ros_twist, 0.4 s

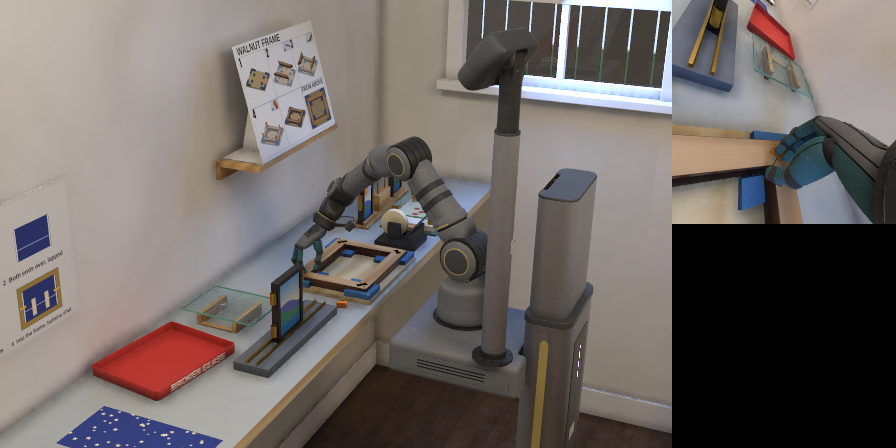R 520 -85 48, -4 -4 -100, 67 74 -5, 19, tips 13 23 105, 18 55 105, 3 55 105. Base. Camera -590 2002 1102, 41 -83 -37, -90 -44 0

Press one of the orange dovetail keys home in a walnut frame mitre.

twist: {linear: {x: -0.002, y: 0.001, z: -0.021}, angular: {x: 0.00, y: 0.00, z: 0.00}}
gripper: {position: 0.019}
thumb: {thumb_x: 0.000, thumb_y: 0.000, thumb_z: 0.000}
index: {index_x: 0.000, index_y: 0.000, index_z: 0.000}
middle: {middle_x: 0.002, middle_y: -0.002, middle_z: 0.000}
cmd_vel: {linear: {x: 0.000, y: 0.000}, angular: {z: 0.000}}
